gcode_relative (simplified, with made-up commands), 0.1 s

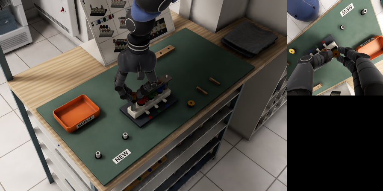R 729 58 127, 3 3 -100, 69 72 4, 12, tips 0 -19 176, 15 16 178, -15 15 178. Base. Camera 297 534 785, 44 -53 -72, -75 -66 4

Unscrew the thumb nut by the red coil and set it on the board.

G91 G1 X0.3 Y-0.1 Z0.1 A0.0 B-0.1 C10.6 S0.0
M100 (thumb) 0.0 1.9 -0.9
M100 (index) 0.0 -1.3 -1.0
M100 (middle) 0.0 -1.1 -1.0
